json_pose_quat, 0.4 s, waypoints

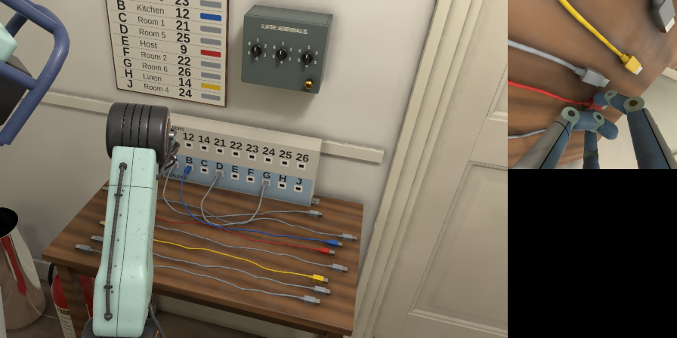R 463 253 10, -2 45 -89, -2 89 45, 19, tips 0 25 108, 13 3 142, -12 3 142. Base. Camera -409 -289 843, 80 17 -57, 24 -97 6
{"arm": {"position": [0.463, 0.253, 0.010], "rotation": [0.006, 0.010, -0.972, -0.233], "gripper": 0.019, "thumb": [0.000, 0.025, 0.108], "index": [0.013, 0.003, 0.142], "middle": [-0.012, 0.003, 0.142]}, "base": [0.000, 0.000, 0.000]}

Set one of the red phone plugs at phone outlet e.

{"arm": {"position": [0.466, 0.240, 0.053], "rotation": [-0.010, -0.047, -0.970, -0.237], "gripper": 0.004, "index": [-0.001, 0.002, 0.135], "middle": [0.002, 0.002, 0.135]}}
